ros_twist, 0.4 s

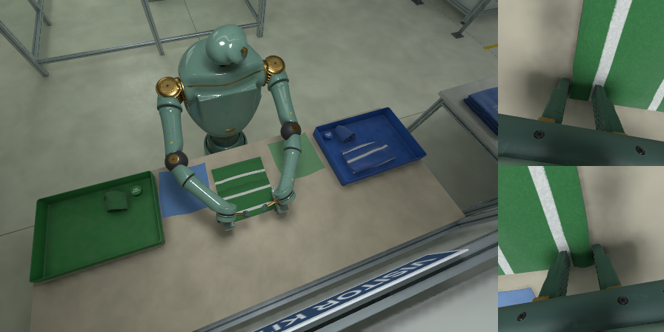R 614 -159 14, -9 1 -100, 100 -2 -9, 31. L 619 87 14, -8 -1 -100, -100 4 8, 31. Base. Camera 879 -190 1094, -42 19 -89, 33 94 4

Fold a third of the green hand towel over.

right_twist: {linear: {x: -0.013, y: 0.002, z: 0.001}, angular: {x: 0.00, y: -0.01, z: 0.00}}
right_gripper: {position: 0.021}
left_twist: {linear: {x: -0.012, y: 0.000, z: -0.001}, angular: {x: 0.01, y: -0.03, z: 0.01}}
left_gripper: {position: 0.021}
cmd_vel: {linear: {x: 0.000, y: 0.000}, angular: {z: 0.000}}
